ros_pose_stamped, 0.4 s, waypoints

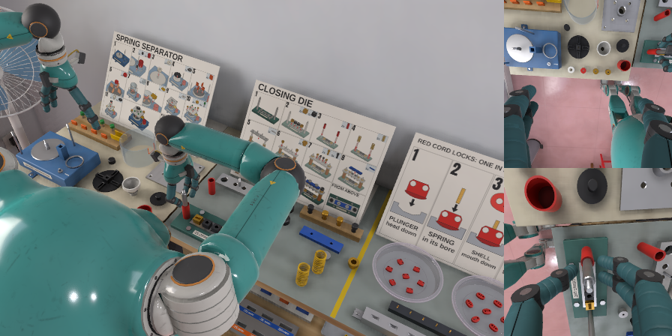R 385 70 898, 4 -3 -100, 100 -1 4, 25, tips 0 -22 146, 12 20 146, -12 20 147. L 309 320 1128, 0 0 -100, 0 -100 0, 126, tips 0 75 145, 12 -74 147, -12 -74 147. Base. Camera -233 -458 1794, 63 33 -70, 49 -87 3
right_pose: {position: {x: 0.3854, y: 0.0701, z: 0.8985}, orientation: {x: 0.711, y: 0.703, z: 0.004, w: 0.026}}
right_gripper: {position: 0.0248}
right_thumb: {thumb_x: 0.0000, thumb_y: -0.0216, thumb_z: 0.1459}
right_index: {index_x: 0.0115, index_y: 0.0201, index_z: 0.1465}
right_middle: {middle_x: -0.0115, middle_y: 0.0204, middle_z: 0.1467}
left_pose: {position: {x: 0.3091, y: 0.3204, z: 1.1280}, orientation: {x: 1.000, y: 0.000, z: 0.002, w: 0.001}}
left_gripper: {position: 0.1261}
left_thumb: {thumb_x: 0.0000, thumb_y: 0.0751, thumb_z: 0.1454}
left_index: {index_x: 0.0115, index_y: -0.0740, index_z: 0.1466}
left_middle: {middle_x: -0.0115, middle_y: -0.0740, middle_z: 0.1466}
base: {forward: 0.0000, left: 0.0000, turn_left: 0.000}

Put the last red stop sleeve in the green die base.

right_pose: {position: {x: 0.4276, y: 0.0689, z: 0.9504}, orientation: {x: 0.710, y: 0.704, z: 0.000, w: 0.018}}
right_gripper: {position: 0.0252}
right_thumb: {thumb_x: 0.0000, thumb_y: -0.0210, thumb_z: 0.1458}
right_index: {index_x: 0.0115, index_y: 0.0206, index_z: 0.1464}
right_middle: {middle_x: -0.0115, middle_y: 0.0201, middle_z: 0.1467}
left_pose: {position: {x: 0.3091, y: 0.3205, z: 1.1279}, orientation: {x: 1.000, y: 0.000, z: 0.002, w: 0.001}}
base: {forward: -0.0001, left: -0.0002, turn_left: 0.000}
